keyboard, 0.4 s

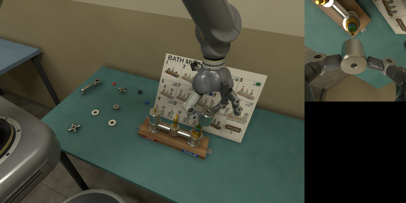R 193 434 388, 12 99 -12, 94 -8 34, 41, tips 0 -35 158, 30 95 176, 0 29 160, -30 95 177. Camera 661, 1 70 71, 100 -1 0

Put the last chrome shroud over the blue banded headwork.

> a3 f15 w8 x15
